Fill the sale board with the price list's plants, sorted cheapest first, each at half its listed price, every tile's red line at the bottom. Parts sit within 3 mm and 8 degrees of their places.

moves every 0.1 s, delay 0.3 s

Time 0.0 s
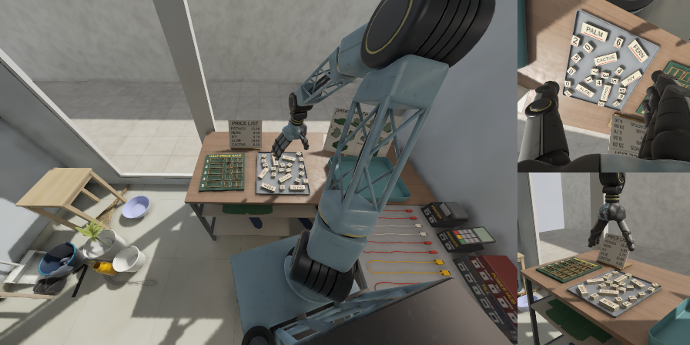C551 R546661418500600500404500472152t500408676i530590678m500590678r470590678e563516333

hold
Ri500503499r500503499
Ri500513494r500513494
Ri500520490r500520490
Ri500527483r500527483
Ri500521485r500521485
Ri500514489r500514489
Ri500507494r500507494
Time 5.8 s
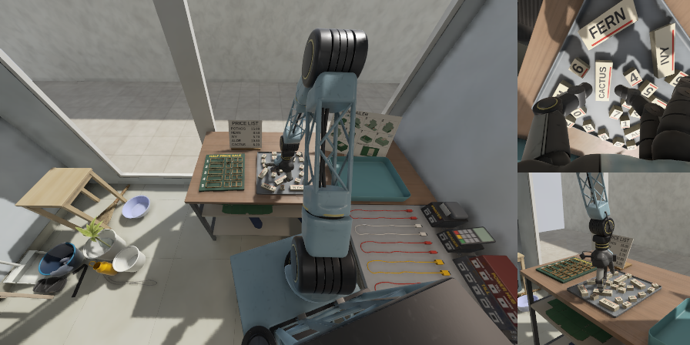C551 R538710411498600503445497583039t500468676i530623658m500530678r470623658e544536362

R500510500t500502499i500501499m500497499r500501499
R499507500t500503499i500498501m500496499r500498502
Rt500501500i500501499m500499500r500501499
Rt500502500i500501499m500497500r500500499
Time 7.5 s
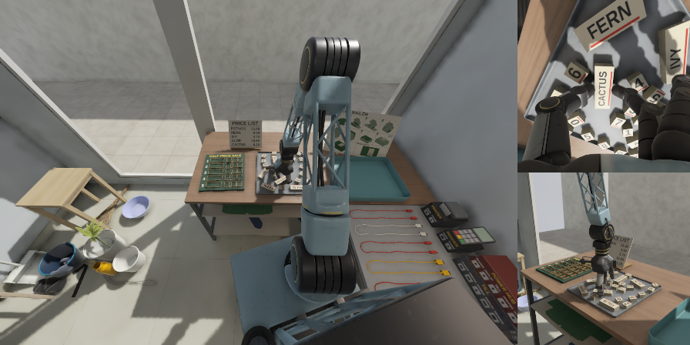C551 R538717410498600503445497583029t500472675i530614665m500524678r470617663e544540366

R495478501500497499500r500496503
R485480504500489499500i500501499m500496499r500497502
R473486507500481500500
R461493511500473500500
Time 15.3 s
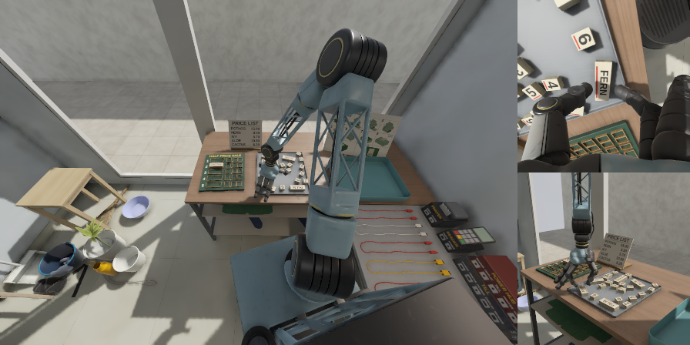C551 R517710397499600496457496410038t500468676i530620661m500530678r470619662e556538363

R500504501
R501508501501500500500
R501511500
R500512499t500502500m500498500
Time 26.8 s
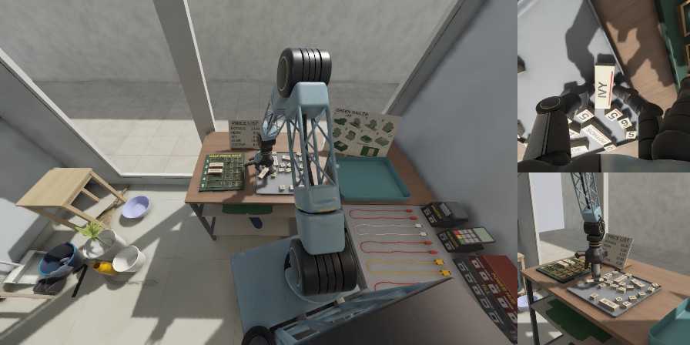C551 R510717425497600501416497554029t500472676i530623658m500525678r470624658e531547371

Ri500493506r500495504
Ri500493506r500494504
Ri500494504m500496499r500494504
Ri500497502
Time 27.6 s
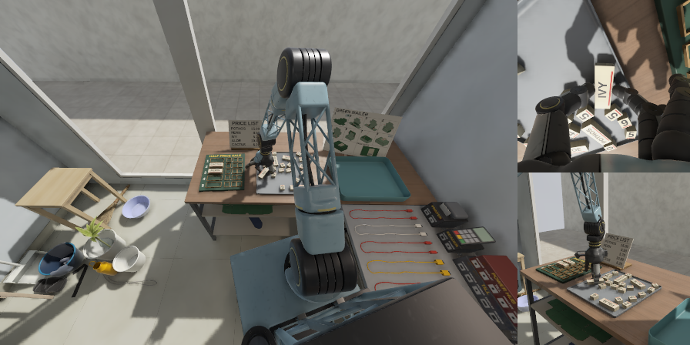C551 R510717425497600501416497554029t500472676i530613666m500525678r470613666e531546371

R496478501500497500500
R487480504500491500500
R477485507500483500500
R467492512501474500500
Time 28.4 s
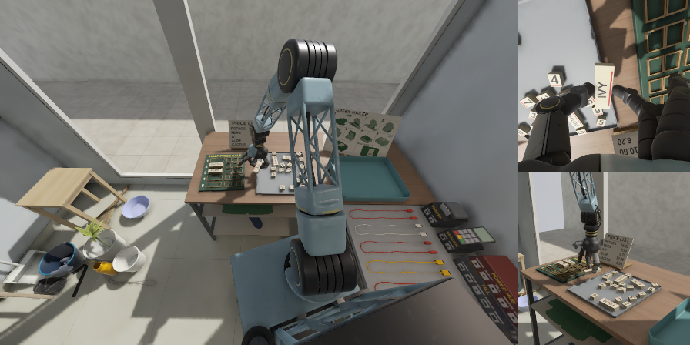C551 R496705430497600501402497519029t500472676i530612667m500525678r470613666e530543368

R456500516501466500500
R456500516501466501500
R456500516501466501500
R456500516501466501500
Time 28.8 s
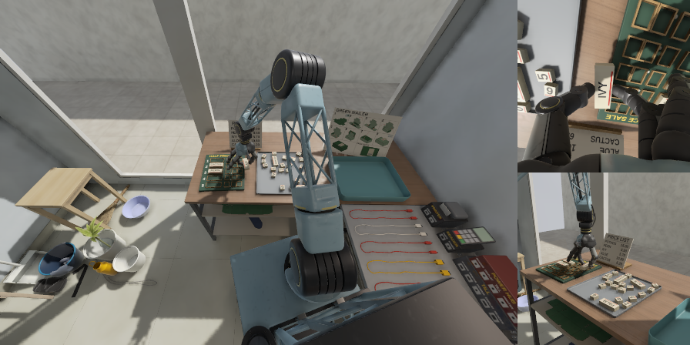C551 R476705437497600500406497467029t500472676i530612667m500525678r470613666e527552374

R456500515501466501500
R456500515501466501500
R456500516501466501500
R456500516501466502500
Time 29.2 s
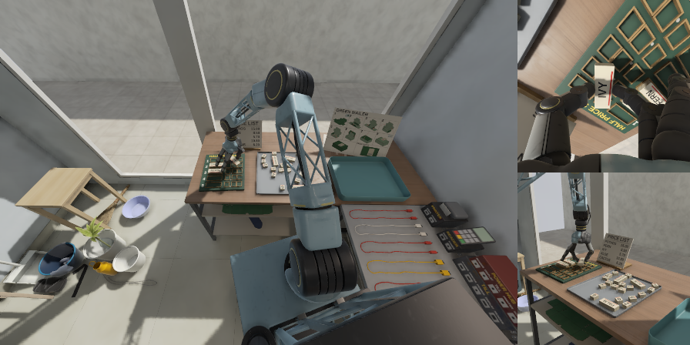C551 R457705444496600499436497424029t500472676i530612667m500525678r470613666e524563381

R458501515501468502500
R465504513501473501500
R472507509500479501500
R484509505500488501500
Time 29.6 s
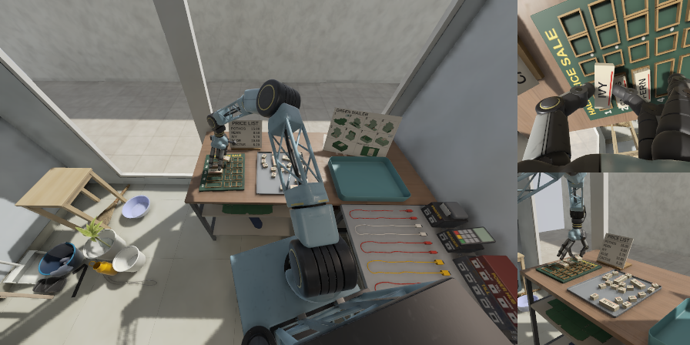C551 R440705450495600497476496403029t500472676i530612667m500525678r470613666e519574386

R494510502501495500500
R499508501
R500506500
hold
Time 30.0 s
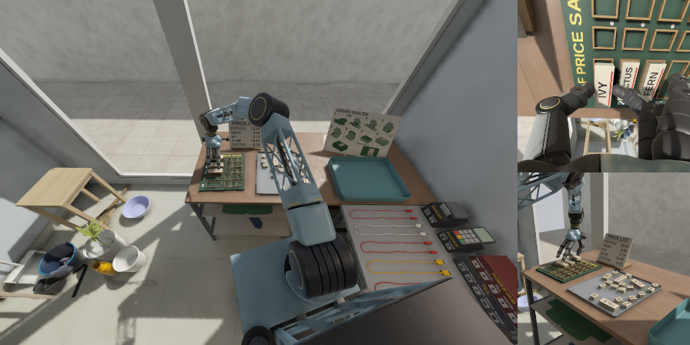C551 R430709454496600496503496400029t500472676i530612667m500525678r470613666e511587389

hold
R500500500
R500500500
R500500500
R500501499
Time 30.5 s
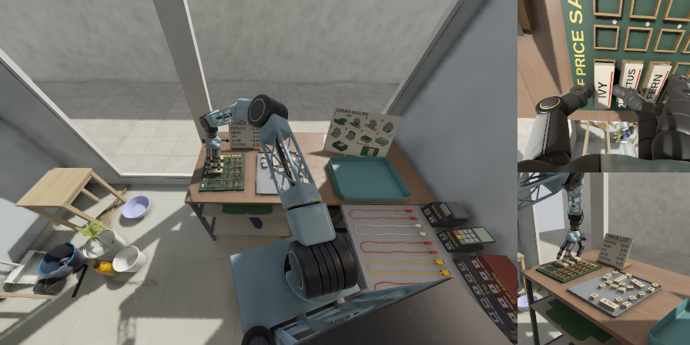C551 R430711454496600496503496400029t500472676i530612667m500525678r470613666e511588389

R500503499500500501500
R500504500
R501504500
R501503500
R502501500500500499500
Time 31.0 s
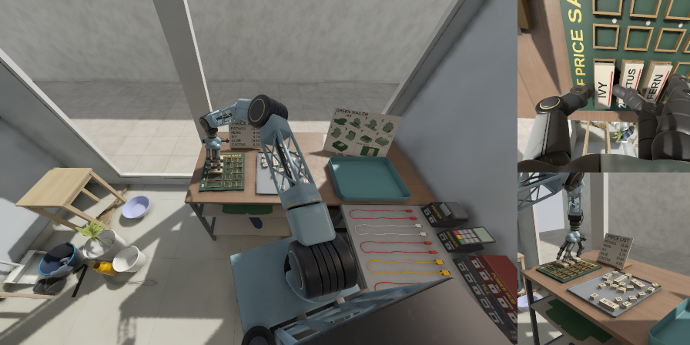C551 R430712454495600496503497400029t500472676i530612667m500525678r470613666e511589389

R501501500500500497500
R498501500500500495500t500502500m500497499
R498501500500500496500t500501500m500499500
Rt500499500m500501500
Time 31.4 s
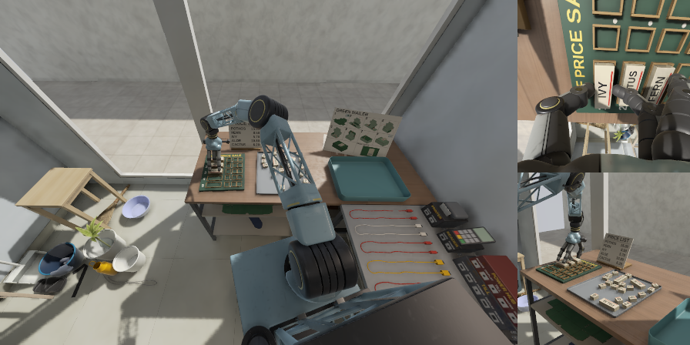C551 R430713454496600496503496400029t500472676i530612667m500525678r470613666e510590389

hold
Rt500499500m500501500
Rt500499500m500501500
Rm500502500
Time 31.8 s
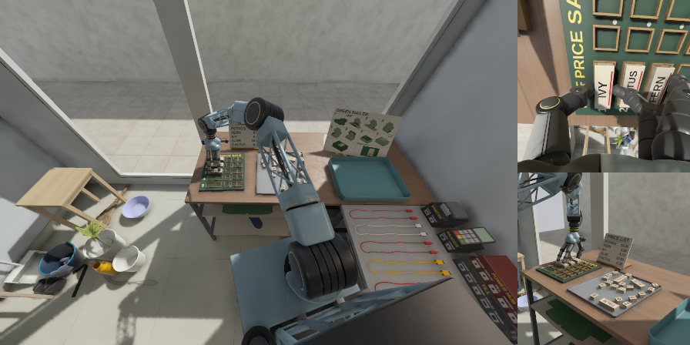C551 R430713454500600496503496400030t500472676i530612667m500525678r470613666e507590389

hold
Rm500502500
hold
hold
R500496500
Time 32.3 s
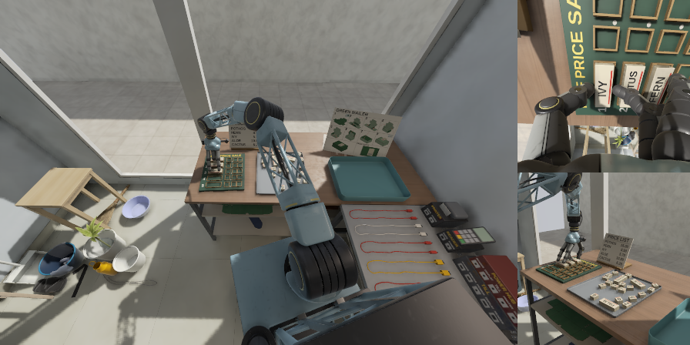C551 R430713454500600496503496400032t500471676i530612667m500526678r470613666e507590389

R500492499t500499500m500502500
R502487499500501500500t500498500i500504497m500503500r500504497
R506485499500503500500t500497500i500508494r500508494
R518487498500508500500i500510492r500509493
R531491496500515500500i500508494r500507494
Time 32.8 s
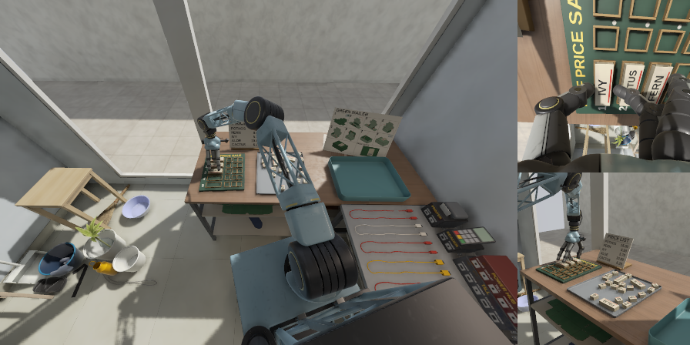C551 R430712453500600496503496400034t500471676i530612667m500528678r470613666e507589388

R545494494500522500500i500505496r500505496
R556498493500526500500i500502498
R560499492500528500500i500501499
R561500491499529500500i500502498
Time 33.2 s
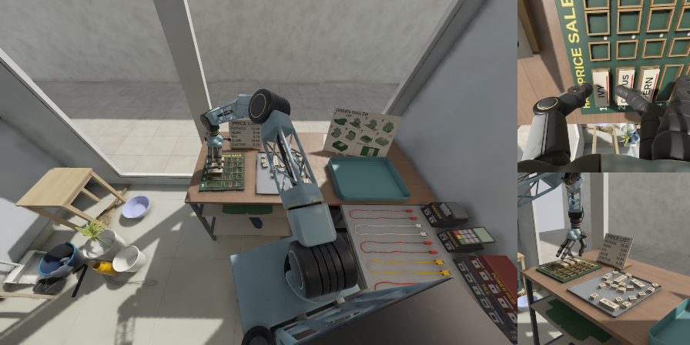C551 R440706452499600497486497401039t500468676i530623658m500530678r470622659e516577386

R561499491499529500500
R561500492499529500500
R561499492499529500500
R560500492499529500500
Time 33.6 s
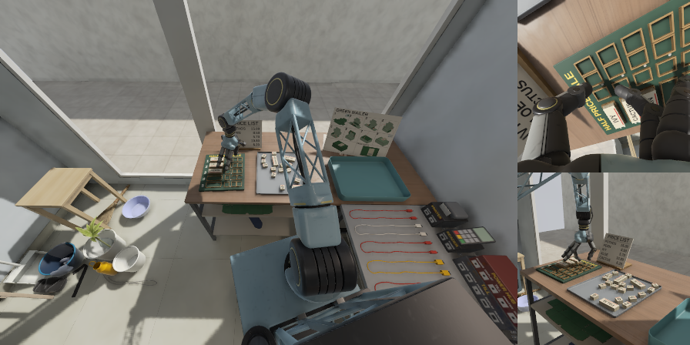C551 R462706449498600498450497413039t500468676i530622659m500530678r470624657e527567384

R560500491499529500500
R558500491500528499500
R549502493500523499500
R537505495499517500500
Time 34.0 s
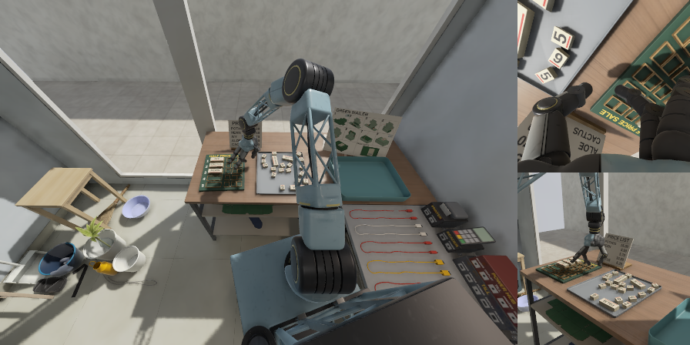C551 R492706445496600498414496449039t500468676i530622659m500530678r470624657e542554377

R522508497499510500500
R510509499500505499500
R502507499
R499505500
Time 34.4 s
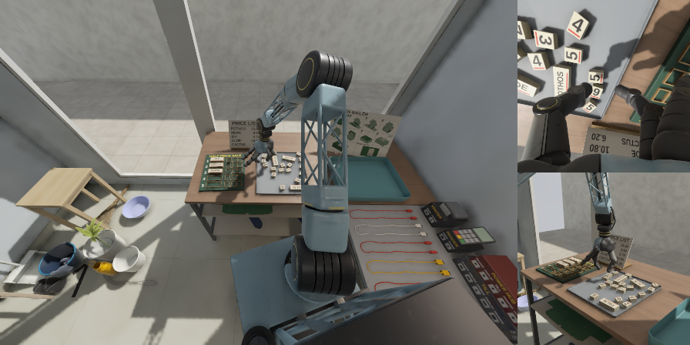C551 R512707442496600499402496479039t500468676i530622659m500530678r470624657e548551374

hold
R500501500
hold
hold
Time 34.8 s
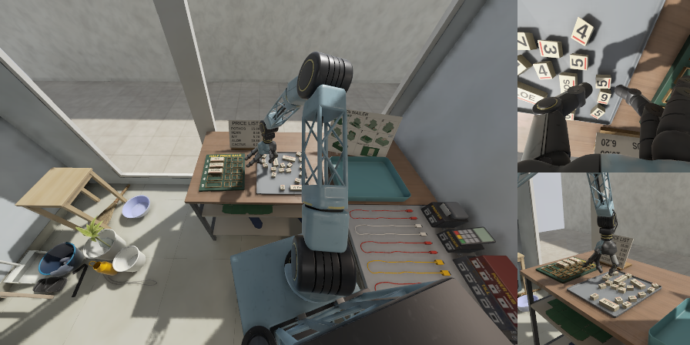C551 R513710442497600499402497482039t500468676i530622659m500530678r470624657e547552375

R500503500
R500507500
R500511500
R500512500t500502500i500502498m500498500
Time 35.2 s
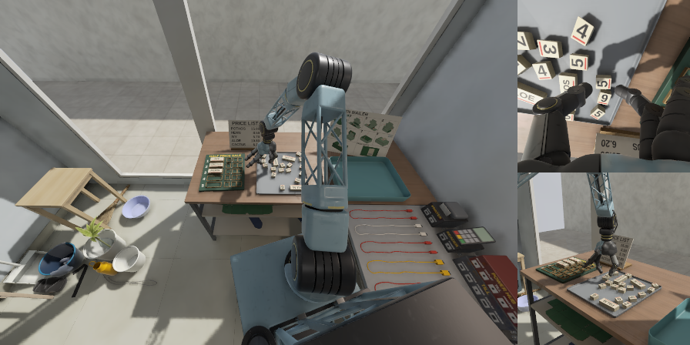C551 R513711442497600499402497481039t500468676i530622659m500530678r470624657e547552376

R500511500
R500507500i500499500m500497499r500496503
R500503500i500503497m500499500r500500499
Rt500502499i500502498m500497499r500498501
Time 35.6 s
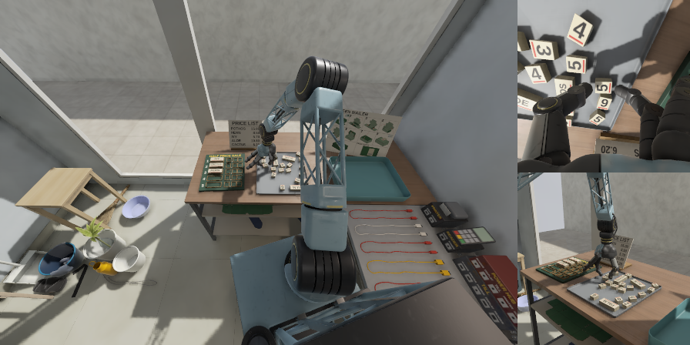C551 R513716442497600499402497481037t500469676i530622660m500529678r470624657e546556378

Rt500501500i500506495m500500501r500503498
Rt500504500m500497500
Rm500496500
Rt500504500m500496500
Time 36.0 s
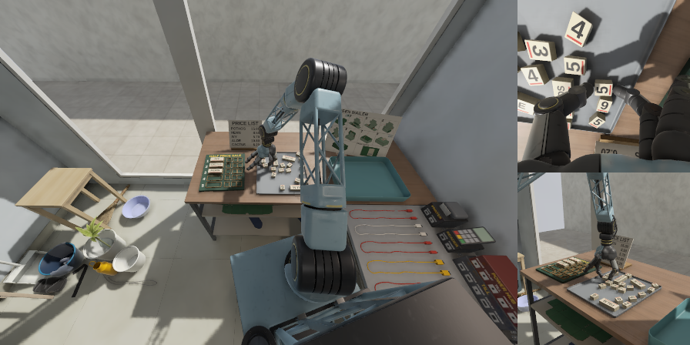C551 R513717442497600499402497481033t500470675i530620661m500527678r470623658e546556378

Rt500501499i500500499m500497499r500499501
Ri500498502r500497503
Rt500502500i500497503m500496499r500496504
Rt500503500
Ri500499501r500497502
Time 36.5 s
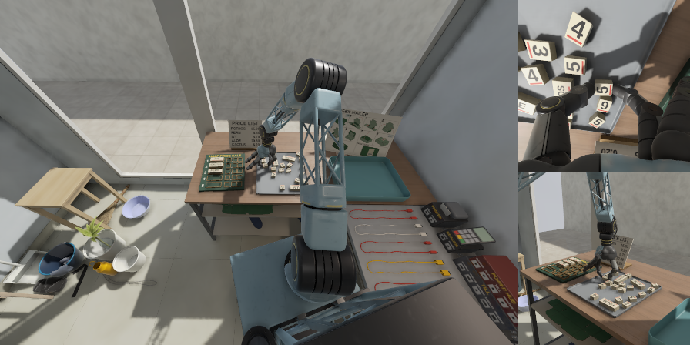C551 R513717442497600499402497481029t500472676i530622659m500525678r470624657e546556378

hold
R500497500
R500491500
R500485500500499500500
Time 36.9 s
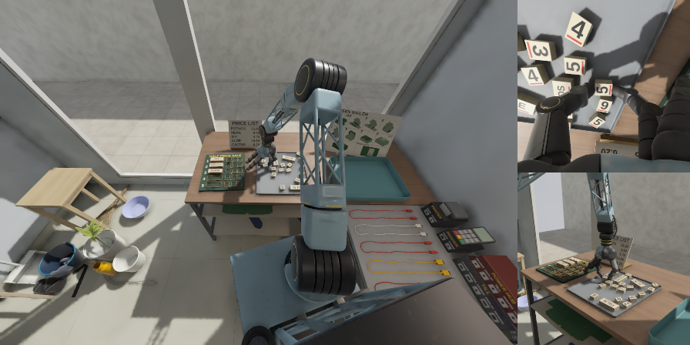C551 R513717442497600499402497481029t500473676i530620661m500525678r470617663e546556378

R499479501500498500500
R493479502500494500500
R485482504500486500500
R476489507499478500500
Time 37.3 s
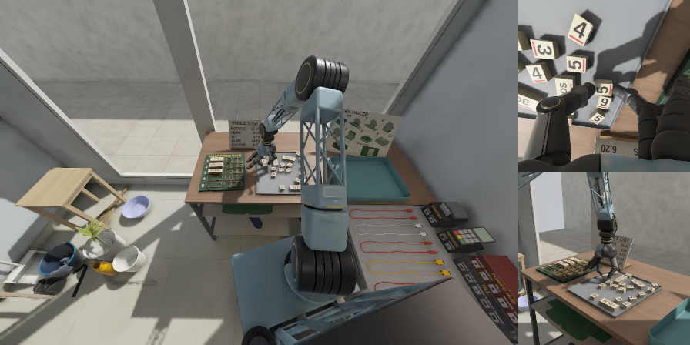C551 R513712442497600499402497480029t500473676i530620661m500525678r470614666e547552376

R468496510499471500500
R464500511500467500500
R462500512500466500500
R462500512500465500500
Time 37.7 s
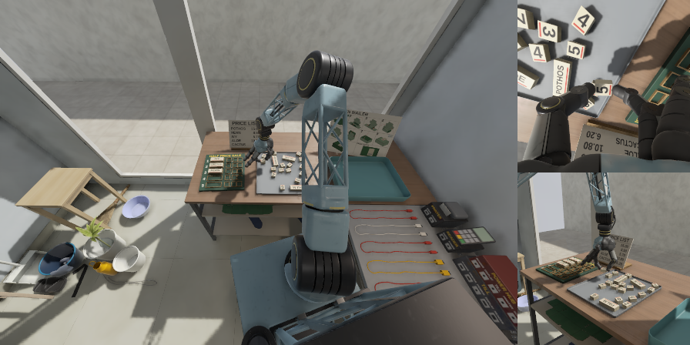C551 R505705444497600498410497456029t500473676i530620661m500525678r470614666e546554377

R463501511500465500500
R463500511500466500500
R462500511501466501500
R466503510501470501500
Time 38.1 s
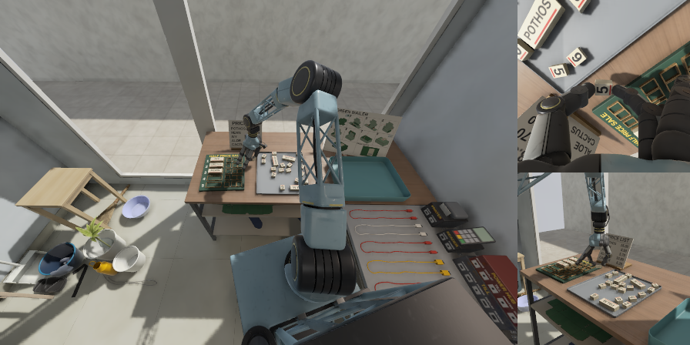C551 R489705449499600496445496416029t500473676i530620661m500525678r470614666e543563382

R474506508500475500500
R482508506500483500500
R491510503501492500500
R497509500501497500500
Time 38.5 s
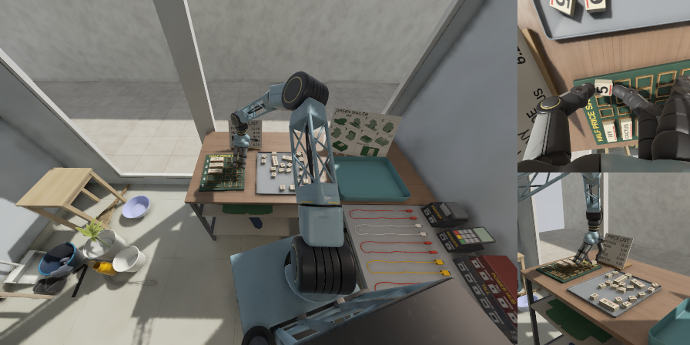C551 R473706454500600496491496401029t500473676i530620661m500525678r470614666e537572387

R499507500
R499505500
R500502500
hold
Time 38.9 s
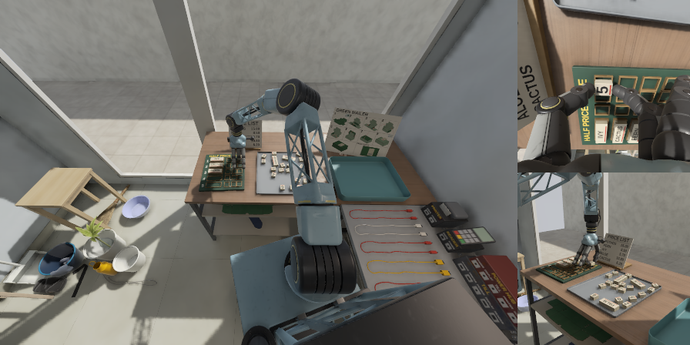C551 R470710455501600496503496400029t500473676i530620661m500525678r470614666e536576388

hold
hold
R500501500
R500502499
R500503499
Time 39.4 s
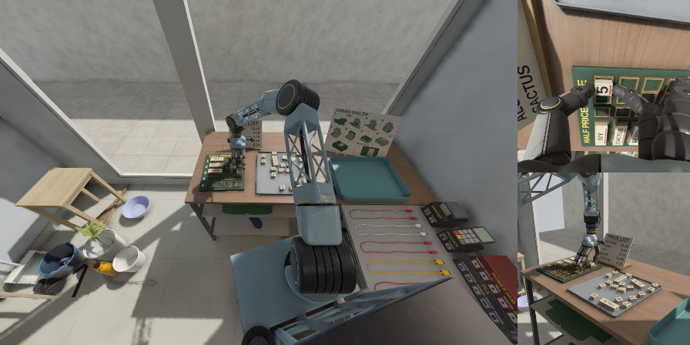C551 R470711455501600497503497400029t500473676i530620661m500525678r470614666e535576389

R500504499
R500504500
R500503500
R500502500t500501500m500498500r500503498
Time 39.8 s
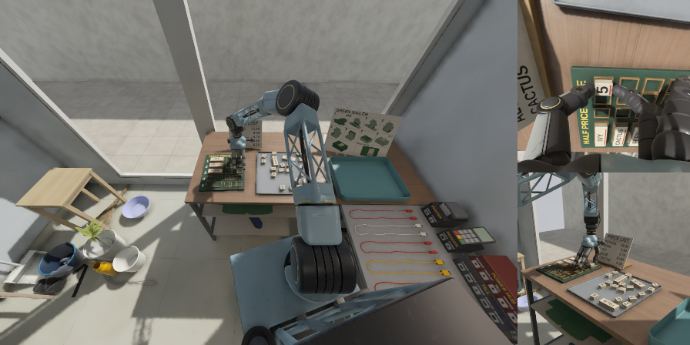C551 R470712455501600497503497400029t500473676i530620661m500525678r470614666e535577389

Rt500499500m500499500r500501500
Rm500501500
Rt500499500
Rt500499500m500501500r500498502
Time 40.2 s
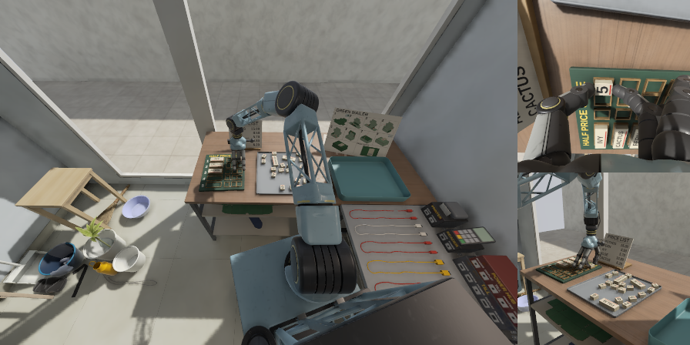C551 R470713455501600497503497400029t500472676i530620661m500525678r470614666e535577389

Rt500498500m500502500r500497503
Ri500501499r500502499
Ri500503497r500507494
Ri500504496r500510492
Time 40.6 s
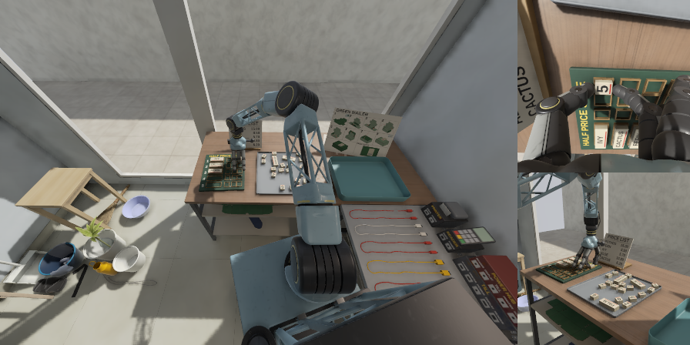C551 R470713455501600497503497400032t500471676i530620661m500526678r470613667e535578389

hold
Rr500508493
Ri500503497
Rr500503497
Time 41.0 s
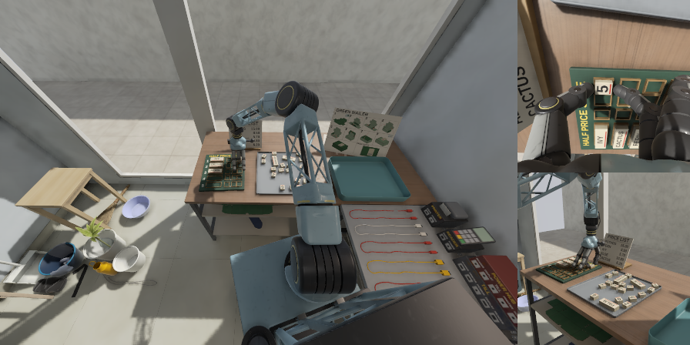C551 R470713455501600497503497400035t500470676i530619662m500528678r470620661e535577389

R500498500i500503497r500504496
R500494500i500503497
R501490500t500498500m500502500
R503486500
R511485500
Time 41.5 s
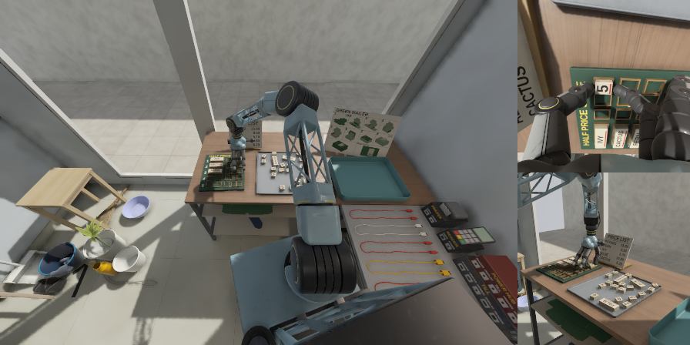C551 R470712455501600497503497400035t500470676i530617664m500528678r470622660e535577389

R524487501500502500500i500506495
R540493502499505501500
R553497503499506501500
R561499502500506500500i500505496
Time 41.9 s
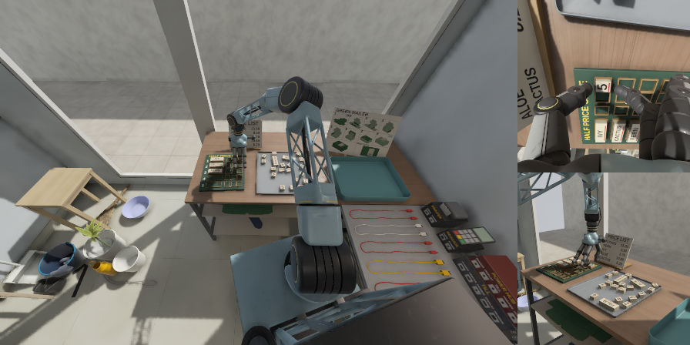C551 R475707455501600497502497400038t500468676i530616664m500530678r470622660e539572387

R562500501500507500500i500505496
R562500502500507500500i500505496
R563500503499507500500i500504496
R563500503499507500500e537497491
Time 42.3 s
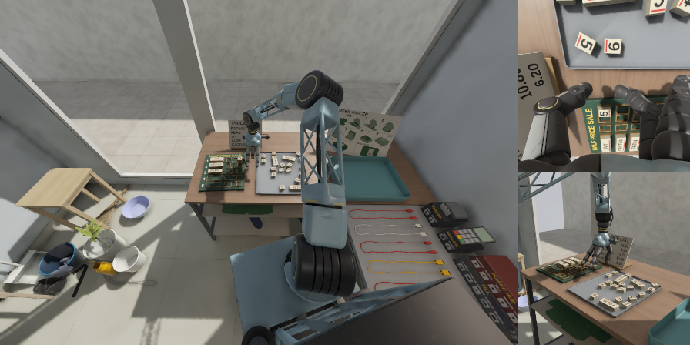C551 R496706456500600497494497400038t500468676i530620662m500530678r470622660e551568385

R562500503500507499500e536498490
R562500502500506499500e534498490
R561499502500506500500
R555501502500506500500
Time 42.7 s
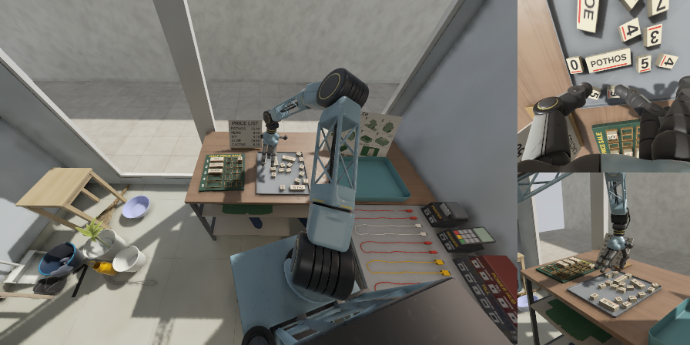C551 R527706457499600496481496402038t500468676i530624657m500530678r470622660e571565380

R545504502500505500500
R530507501500503499500
R516508501500502499500
R506508500
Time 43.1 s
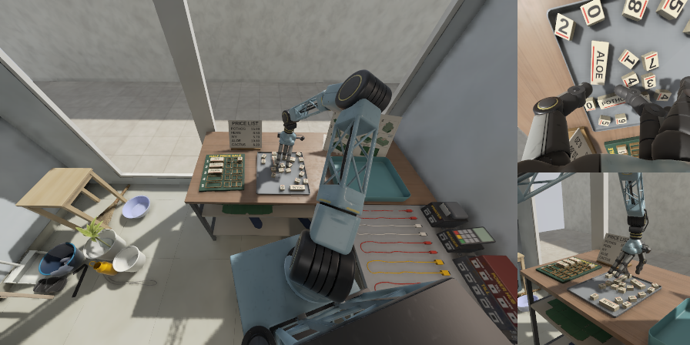C551 R551707458498600497473496404038t500468676i530624657m500530678r470622660e583565376

R501507500
hold
R499501500
hold
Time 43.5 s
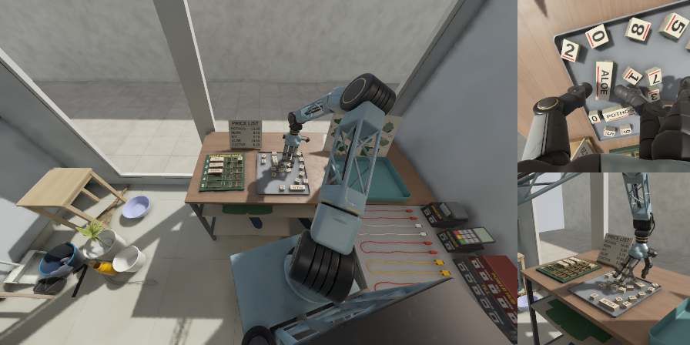C551 R556710458499600496471496404038t500468676i530624657m500530678r470622660e585567376

hold
R499504500
R499508500
R499511500
R500511500t500503500m500498500r500503497
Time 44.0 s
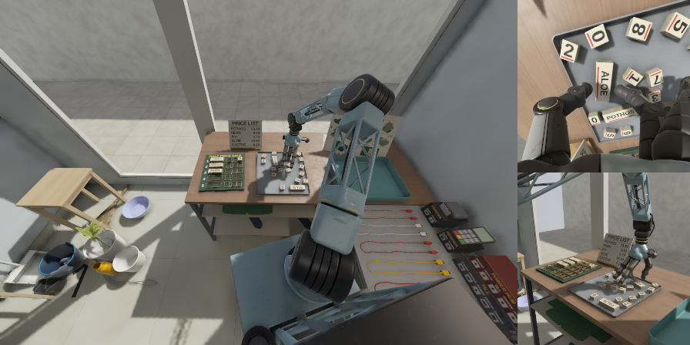C551 R555711458499600497472496404038t500468676i530625657m500530678r470622660e585568376

R500510499t500504499i500498502m500495499r500502498
R500507499500501500500t500502500i500501500m500498500r500503497
R500504500r500505496
Rm500501500
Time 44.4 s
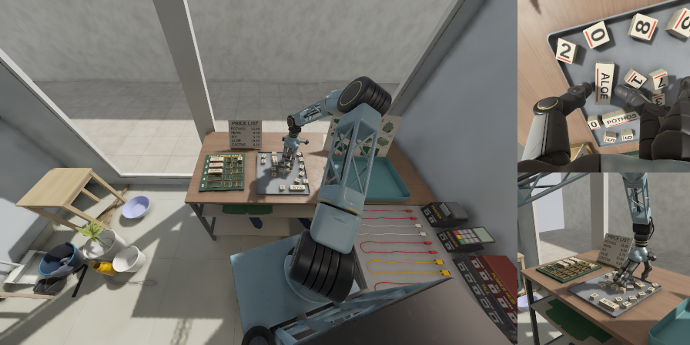C551 R555715458499600497472496404037t500469676i530624657m500529678r470621660e585571378

hold
Rt500502500m500498500r500501499
Ri500501499m500499500
Rt500503499i500499501m500496499r500497503
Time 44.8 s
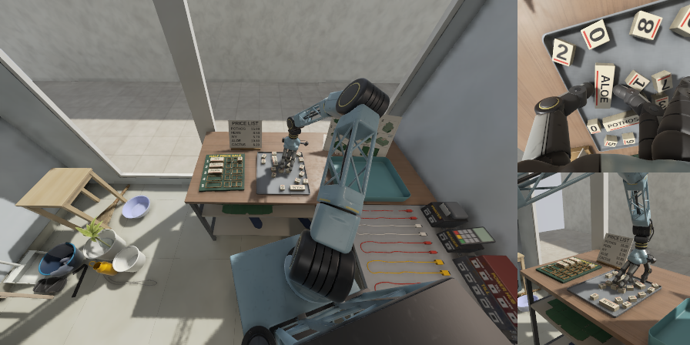C551 R555717458499600496471496404034t500470676i530624658m500527678r470624657e585571378

Rt500502500i500501499m500499500r500499500
Rt500501500
Rt500503499i500499500m500496499r500499501
Ri500497502r500499500
Ri500497502r500499500
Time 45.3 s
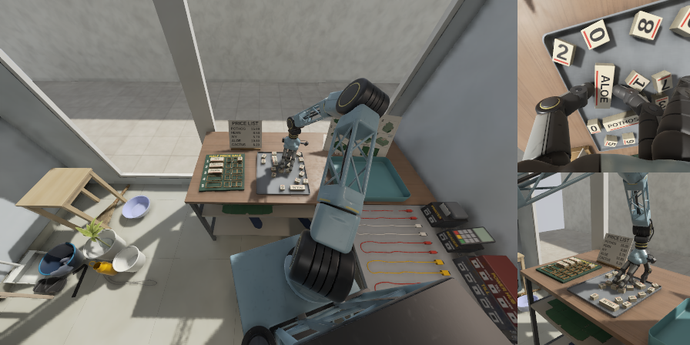C551 R555717458499600496471496404030t500472676i530623658m500526678r470624658e585571378

Ri500499500r500498501
Rr500494505
Rr500495504
R499499500i500505496m500496499r500495504
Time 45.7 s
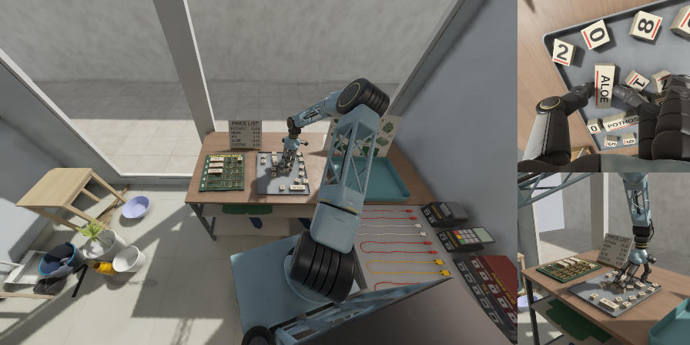C551 R555717458499600496471496404029t500473676i530615665m500525678r470619661e585571378

R499494500
R500488499
R499481499500501500500
R495478498500503500500
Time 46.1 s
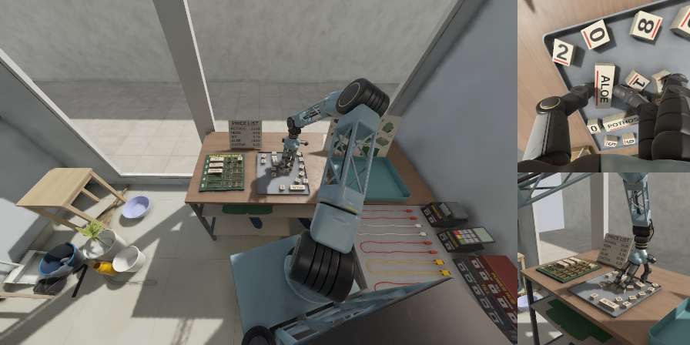C551 R555717458499600496471496404029t500473676i530613667m500525678r470614666e584571378

R484480495500510500500
R471485490500518501500
R459492486500526501500
R451498482500532500500
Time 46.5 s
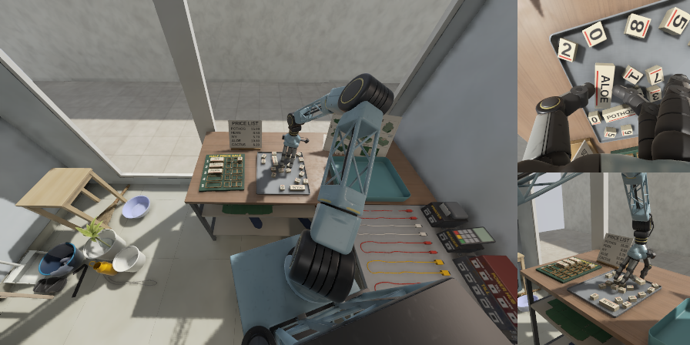C551 R553708458499600497467497406029t500473676i530614666m500525678r470613666e582564375

R445500481500535500500
R444499480500535501500
R445499480500535501500
R446499480501535500500
